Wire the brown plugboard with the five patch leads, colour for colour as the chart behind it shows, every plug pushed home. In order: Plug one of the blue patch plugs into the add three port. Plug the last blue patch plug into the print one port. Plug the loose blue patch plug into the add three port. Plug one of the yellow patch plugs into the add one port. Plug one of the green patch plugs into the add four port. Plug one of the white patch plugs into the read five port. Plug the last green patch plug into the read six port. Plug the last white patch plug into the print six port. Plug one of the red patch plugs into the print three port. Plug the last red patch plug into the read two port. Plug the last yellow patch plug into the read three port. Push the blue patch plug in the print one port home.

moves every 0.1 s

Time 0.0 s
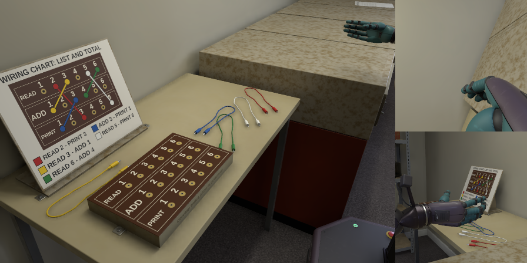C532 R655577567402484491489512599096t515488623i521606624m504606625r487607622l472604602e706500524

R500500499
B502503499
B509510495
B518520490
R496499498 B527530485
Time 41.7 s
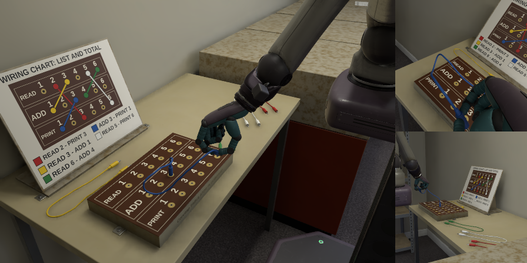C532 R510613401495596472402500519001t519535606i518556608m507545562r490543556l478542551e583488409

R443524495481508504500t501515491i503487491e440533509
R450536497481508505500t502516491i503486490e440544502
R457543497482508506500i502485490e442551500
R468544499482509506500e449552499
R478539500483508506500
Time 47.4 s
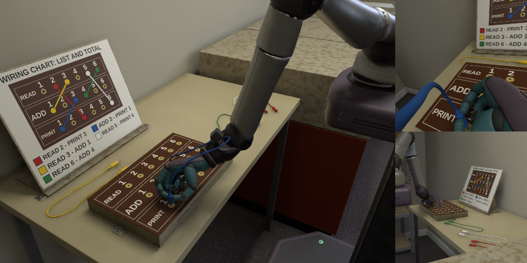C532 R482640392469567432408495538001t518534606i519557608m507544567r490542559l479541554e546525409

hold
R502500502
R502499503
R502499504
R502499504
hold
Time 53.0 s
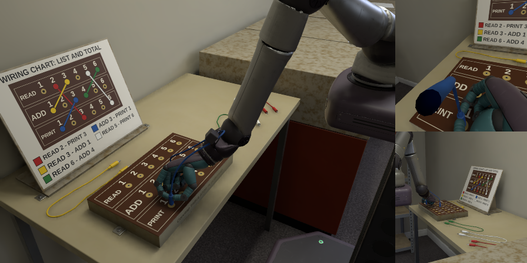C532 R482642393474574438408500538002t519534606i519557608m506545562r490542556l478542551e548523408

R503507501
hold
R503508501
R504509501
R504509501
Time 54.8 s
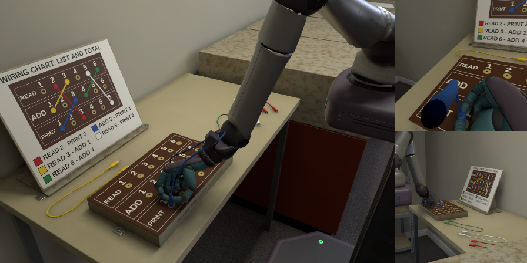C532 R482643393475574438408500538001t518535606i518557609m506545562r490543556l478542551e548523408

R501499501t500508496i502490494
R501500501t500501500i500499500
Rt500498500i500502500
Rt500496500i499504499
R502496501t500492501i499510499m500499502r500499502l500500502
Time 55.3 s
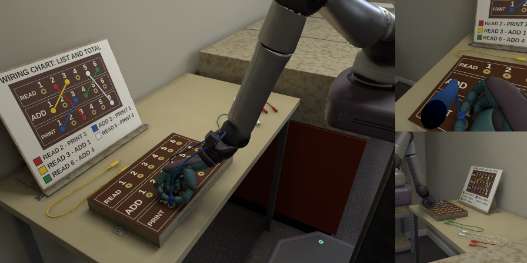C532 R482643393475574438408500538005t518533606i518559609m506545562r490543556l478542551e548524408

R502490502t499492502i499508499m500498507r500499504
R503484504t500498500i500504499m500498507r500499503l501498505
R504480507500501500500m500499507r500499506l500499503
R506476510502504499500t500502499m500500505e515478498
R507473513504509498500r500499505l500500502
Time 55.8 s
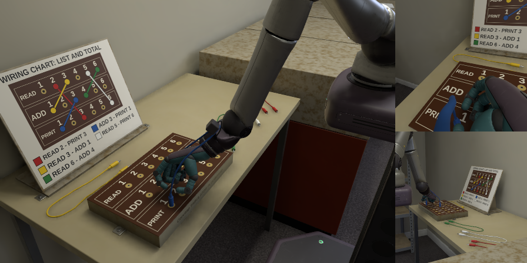C532 R483636396473575440409500541012t517528606i518566608m506543573r490541564l478540556e550517410

R509472515507514497500m500501502r500500502
R510473517508518496500r500500502
R510473518509520494500m500500501l501500501
R509473518509521493500l501500501
R508472517509521493500
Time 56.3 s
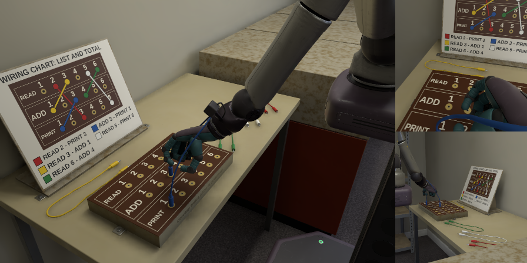C532 R486626403466583456421501561012t517528606i518566608m506543574r490541566l479540558e567506400

R508473517509522493500l500499501
R509476519508522492500
R510480521507521492500
R510483524506521492500e538537456
R509486527506521491500l501500501e527538465
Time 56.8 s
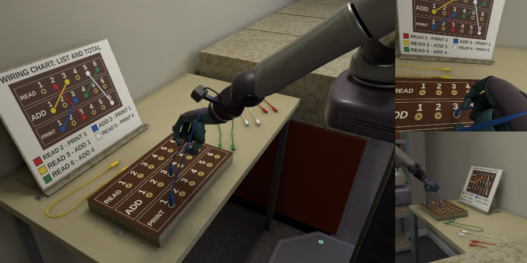C532 R490617414467592478447501585012t517528606i518566608m506543574r490540566l478539559e588514378

R510487529506522491500e516535474
R511487532506522490500
R514486535505522490500
R515484538505523490500
R516483540505523489500
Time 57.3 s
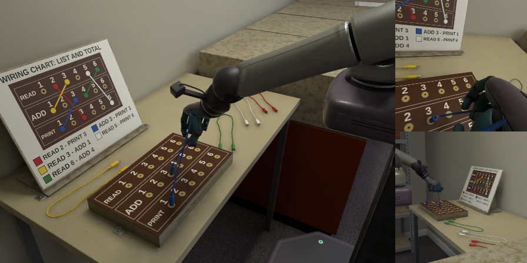C532 R492617423475596491472502596012t517528606i518566608m506543574r490539564l479539560e589526371

R518481542504524488500
R520480545504524488500r501501502
R504497499500498502500r501502504 B500500500
R497501482
Rr500501501
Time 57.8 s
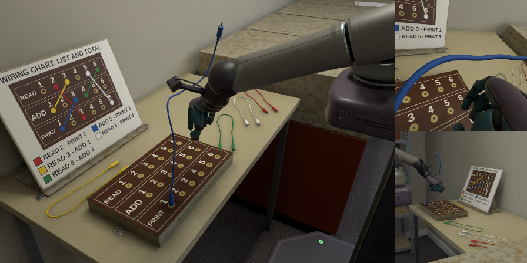C532 R496616429480598495485501599012t517528606i518566608m506543574r490540566l479539560e587529371

hold
hold
hold
hold
hold
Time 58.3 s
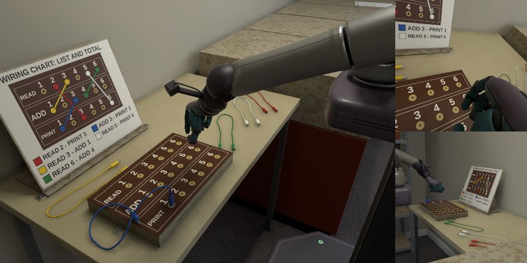C532 R494618427479598495482501598012t517528606i518566608m506543574r490540567l479539560e586530371

hold
hold
hold
hold
hold
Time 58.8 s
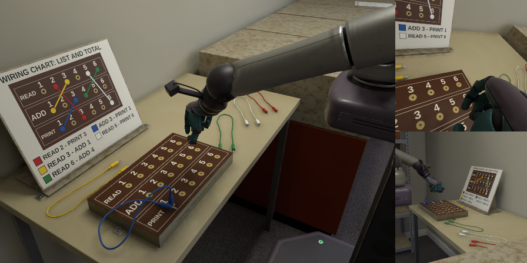C532 R494618427479598495482501598012t517528606i518566608m506543574r490540567l479539560e586530371

hold
hold
hold
hold
hold
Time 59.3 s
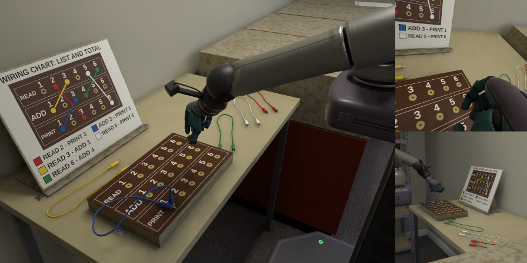C532 R494618427479598495482501598012t517528606i518566608m506543574r490540567l479539560e586530371

hold
hold
hold
hold
hold
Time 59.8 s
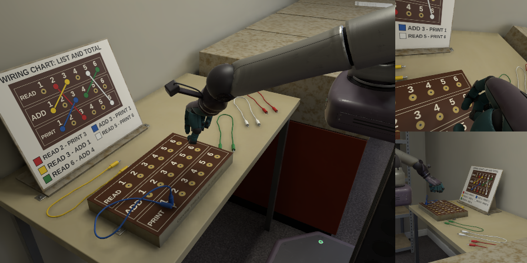C532 R494618427479598495482501598012t517528606i518566608m506543574r490540567l479539560e586530371

hold
hold
B500501500
B502508500
B505521500
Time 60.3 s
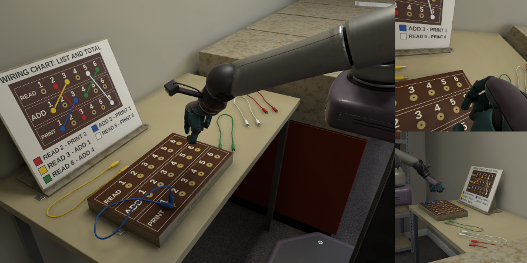C532 R493617426479598495482501598012t517528606i518566608m506543574r490540567l479539560e586530370

B509534500
B511544500
B513552500
B514556500
B514556500
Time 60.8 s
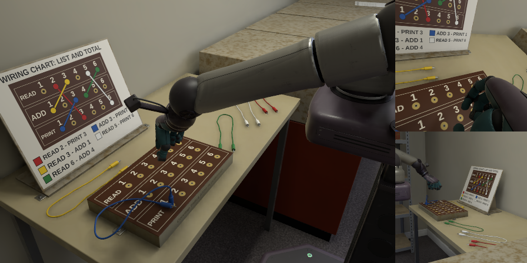C532 R474618407479598495482501598012t517528606i518566608m506543574r490540567l479539560e568530353

B513553500
B512547500
B510539500
B507527500
B503514499
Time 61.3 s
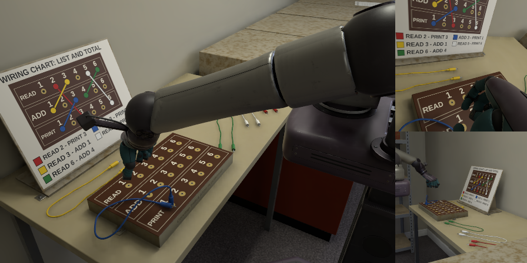C532 R459618393479598495482501598012t517528606i518566608m506543574r490540567l479539560e552530337

hold
hold
hold
hold
hold
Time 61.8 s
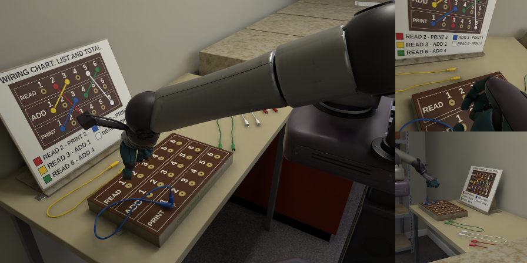C532 R459618392479598495482501598012t517528606i518566608m506543574r490540567l479539560e551530336

hold
hold
R502500502501501496500t500501500
R503502502501503491500t500503499i500497499m500500499r500500499l500500499
R504505504502505486500t500503500i500497500m500501500
R505508505503507482500t500503499i500497499m500500499
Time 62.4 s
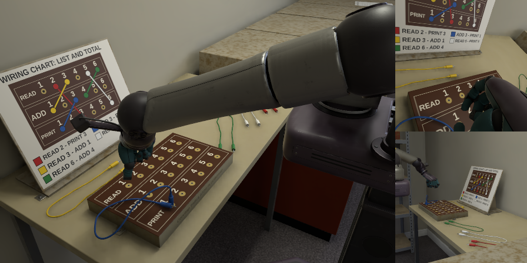C532 R459618393485599496484501599009t517530606i518565607m506543574r490540566l479539559e548531337

R507510506503507479500t500501501i500499501m500500501
R507512506502507478500t500501499i500497499m500500499
R507513506502507478500t500498501i500500501m500500501l500500501
R506513505501507479500t500499500
R506514504501507479500m500500501
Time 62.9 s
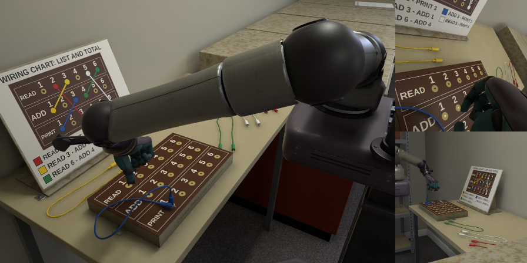C532 R463624395519598500497501600007t517531606i518563608m506543574r490540566l479539560e535536343

R505515504500507478500
R505516504500507478500
R504516503499507478500
R503517503499507479500
R503517502498508479500
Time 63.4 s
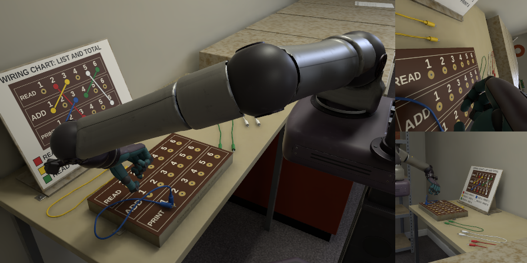C532 R466630396547588497506500600007t517531606i518563608m506543574r490540566l479539560e520546353

R503518502497508478500
R502517502497507479500
R502515502497506483500
R502512501498504488500
R503508500498503493500
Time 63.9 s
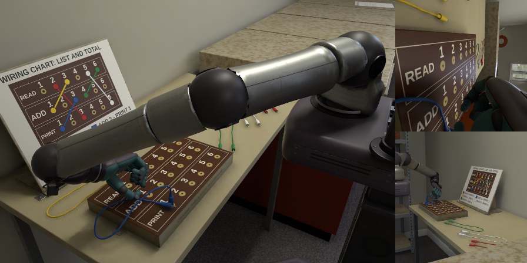C532 R467637397571569488517500598007t517531606i518563608m506543574r490540566l479539560e508560368

R503505500499501497500
R502502500
hold
hold
hold
R507501499500501500500
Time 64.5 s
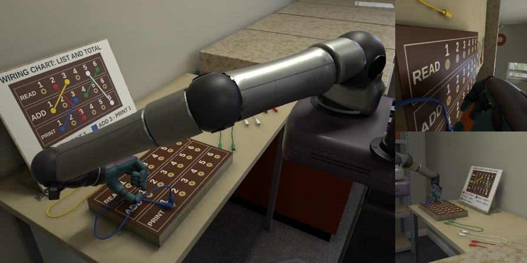C532 R467638396573567487518500598007t517531606i518563608m506543574r490540566l479539560e507562370

R513503497
R519505495500502500500
R522506495500503500500e510497484
R524506495500504500500
R524506495500504500500
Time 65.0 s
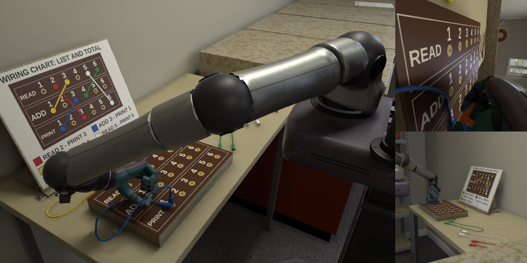C532 R475641394573567484522500598007t517531606i518563608m506543574r490540566l479539560e510561364

R521508495
R516511497500502500500
R510512498
R505510500
hold
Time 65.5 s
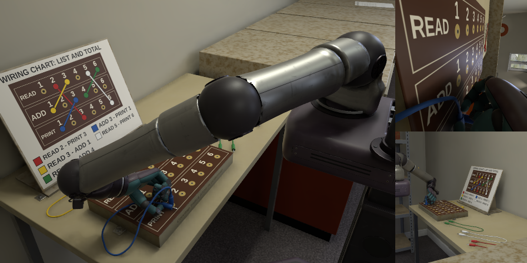C532 R481645393572567482525500597007t517531606i518563608m506543574r490540566l479539560e512561361

hold
R503501499
R504500498
Rt501500501
R503501499
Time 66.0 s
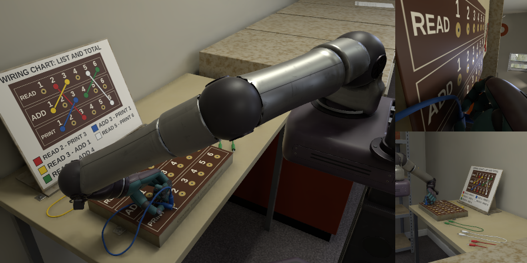C532 R481645392572567482525500597007t517531606i518563607m506543574r490540566l479539560e512560360

hold
hold
R503504500t500504500i500495500
R503506500
hold
Rt501498500i501495500
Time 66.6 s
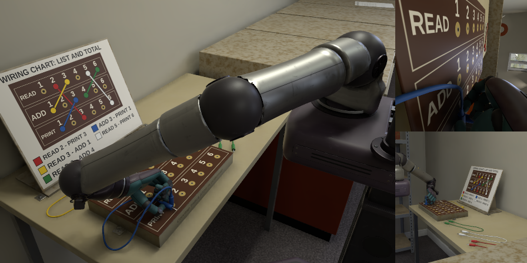C532 R481645393572567482525499597004t517533606i518562607m506543574r490540566l479539560e512561361

hold
Rt501499500i500500501
Rt501504499i500497499m500500499l500500499
Rm500500497r500500498l500500498
R501503498l500500497
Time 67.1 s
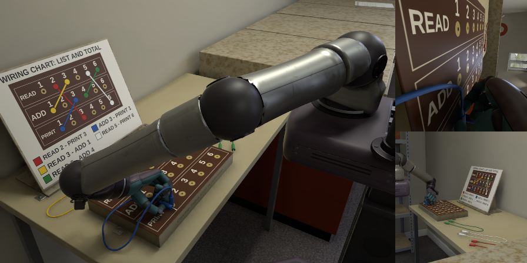C532 R481645393572567482525499597004t517533605i518562607m506543572r491540564l479539559e512561361

R501501499m500500498r500500498
R499500499m500500499
R497499500m500500499r499500499
R494497502t501503499i501496499m500500498r499501499l500501499
R490495503t501504499i501494498r500501498
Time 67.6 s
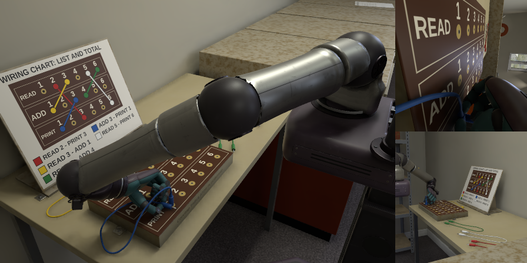C532 R480645392572567482525500597001t518535605i519559607m507543570r490541562l478540556e512561361

R487492504t501505498i501495498l501501499
R485489505500499501500t501506498i501495498m500501498r500500498l501500498
R485486504501498504500t501506497i501494498m500500497r500500497l500501498
R485485504501495508500t501506497m500500497l500500498
R487483504502492513500t501507497m500500497r500501497l500501498
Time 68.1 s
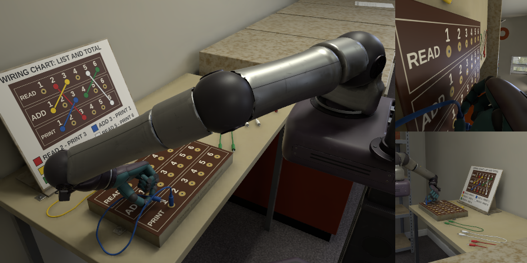C532 R472640394569571485521500598001t518535606i519558607m507544566r490541559l478541554e510559364

R491483505503489517500i501494497m500500497l500501498e521477472
R495482509503488520500m500501498r500501498l500501498e528474466
R500483512503487520500t501509495i501492496m500501498
R504484516502487520500t501511494i502491495r499501499
R507487517501487520500t501512493i502489494
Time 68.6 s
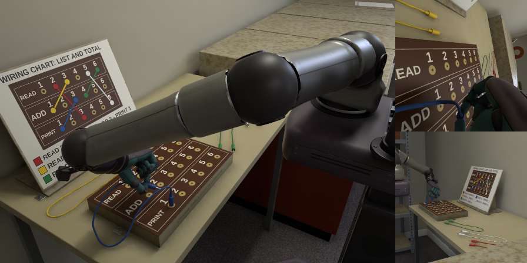C532 R470634400548588498503500600001t518535606i519558607m507545563r490543556l478542551e522548351

R510488518500488521500t501513493
R511489519499488521500i502488494m500500501
R512490519499488520500t502514492i503487493
R513491519498487520500t502515491i503487492
R513492519498487520500t502516491i503486492
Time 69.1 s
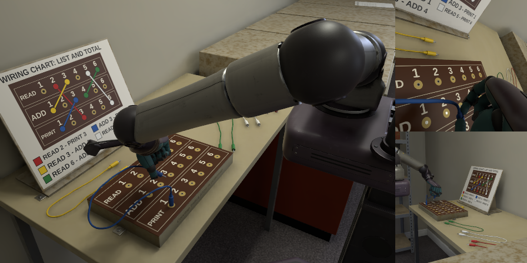C532 R473631408519598502484501599001t517535606i518558608m507545564r489543556l478542551e536535342

R513492520497487520500i503486491
R513493520496488520500t502517490i503485491
R513494521495488520500
R514496521494488519500
R514497522493488519500
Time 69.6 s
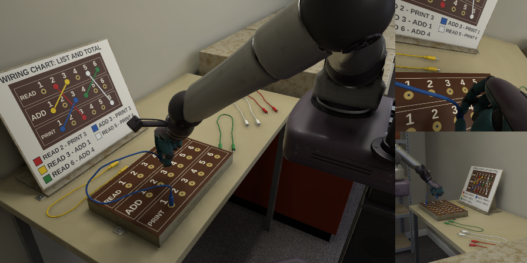C532 R478629416490599495466501594000t517536607i519558608m507545564r489543556l478542551e542520345

R514499523493488518500
R513500523493488519500
R512503522492487519500
R510505519491487519500
R508510515489487518500e454510577
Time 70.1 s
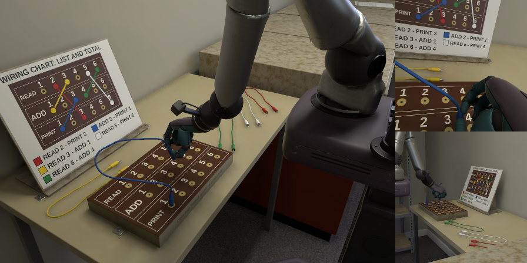C532 R482630425466592481449499586000t517536607i519558608m507545564r489543556l478542551e524500382

R507514512488487517500e455528563
R507517508487487517500
R506516506486487516500
R504513504488489513500
R503509503491492509500
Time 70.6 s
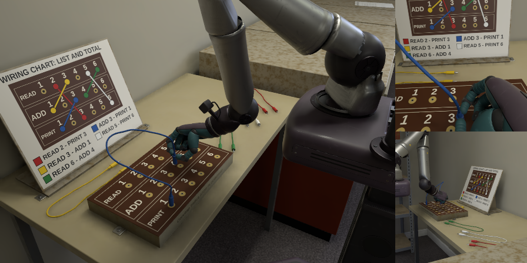C532 R483635427452578460435500576000t517536607i519558608m507545564r489543556l478542551e507515407

R502505501495496505500t503514491i502486491m500500499
Rt502510495i501490494r500501499l500500499
R502500500499499501500t502507496i501493495
R501500501
hold
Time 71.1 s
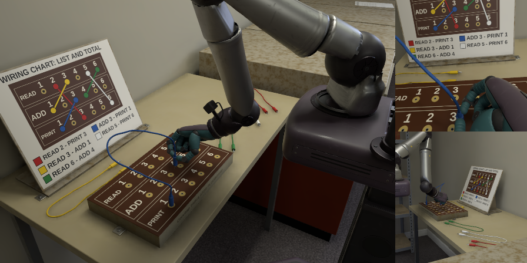C532 R483636427451574455432500573001t518535607i519558608m507545563r490544556l478542550e505519411

Ri501493496
hold
hold
R500501498501500499500
R497502495502500499500
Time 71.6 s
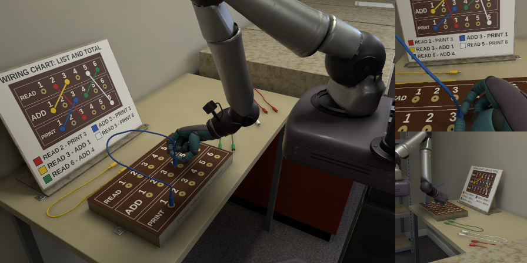C532 R483636427451575455432500573001t518535607i519558608m507545563r490544556l478542550e505519411

R494503492503500498500
R493503491504501498500
R495502492
R497501494501500500500
R499502497
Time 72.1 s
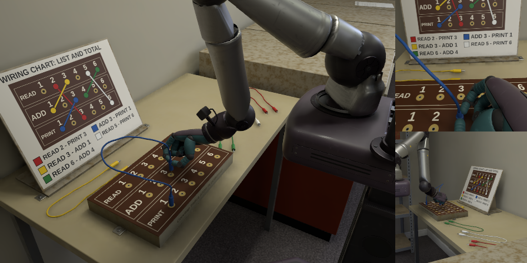C532 R481638424452577458432499574001t518535607i519558608m507545563r490544556l478542550e505518406

R500503499
R501504500
R502504501
hold
hold
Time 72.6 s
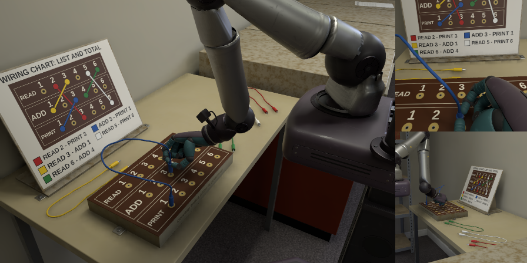C532 R481639424452577458432499574001t518535607i519558607m507545563r490544556l478542550e504520406

Rt501509496i501492496
R501500500t501510495i501491495
Rt500509496i501492496
Rt501511494i502490494
R501501500t501513493i502489493
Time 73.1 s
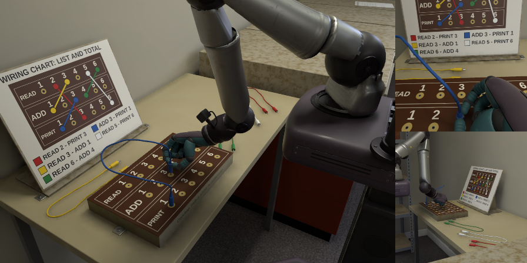C532 R480639424452577458432499574001t518535607i518558607m507545563r490544556l478542550e504520406

R501502500t502514492i503487492
R501505500t502516491i503486491
R501507500t502517490i503485491e496509496
hold
R501503500
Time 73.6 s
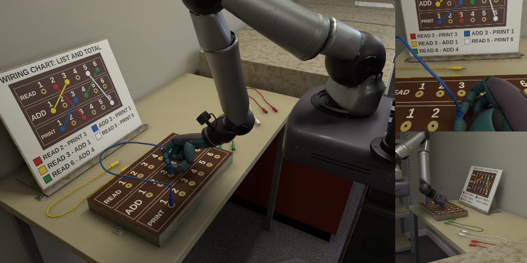C532 R480641423452577458432499574000t519536606i519558607m507545563r490544556l478542550e504522405

hold
hold
hold
hold
R501501500t500509495i501491495
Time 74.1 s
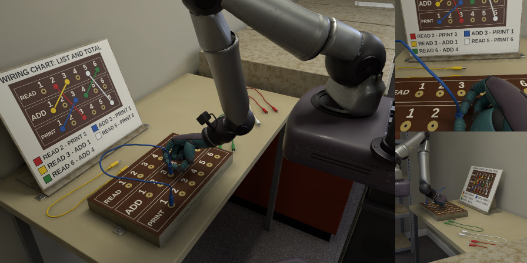C532 R481641423452577458432499574001t519536606i519558607m507545563r490544556l478542550e503522405

R501500500t500501500i500499500
Rt500498500i500502500
Rt500496500i500504500
R500499500498500501500t500495501i500505500
R499499499496500503500t500497500m500500502r500499501l500499501
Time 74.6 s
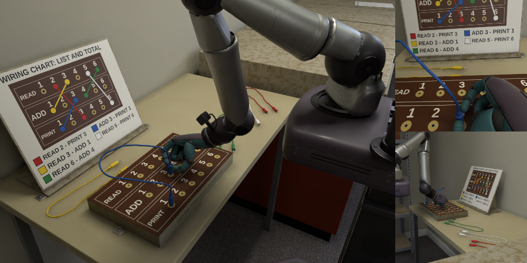C532 R480641423452576457432499574007t519531607i519562607m507545563r490544556l478542550e503522405

Rt499498500i499502500m500499506r501497503l501497503
Ri499501500m500498507r501496505l500499504
Ri499501500m500499507r500499506l501499503
R501499500499500500500m500500505r500500504l501500505
Rm500501504
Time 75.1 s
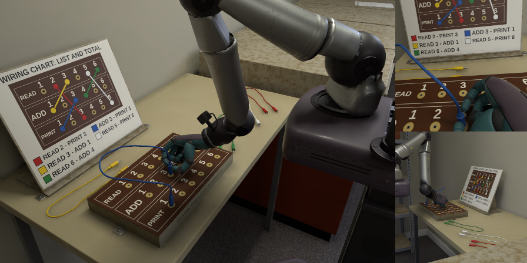C532 R480641423451574455432500574008t518530607i518564608m507543572r490540562l479539557e503523407

Rr500500502l500500504
Rt499505500i500495500r500500503l500500502
R501500500
R501501500t500504500i500495500
Ri500495500
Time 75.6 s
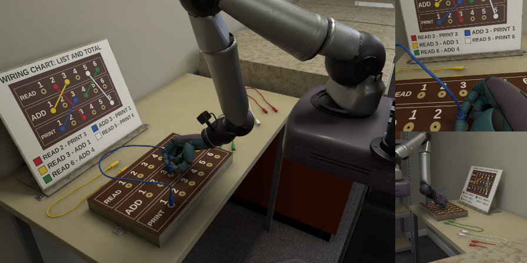C532 R480641423451574454432500574002t517534607i518559608m507544574r490540565l478539559e503523407

Rt500496500i500495500
R501500500t500502497i501496497m500500499
Rt501510494i502492494m500500497r500500497l501500497
Rt502516491i503489492
Rm500500497r500500497
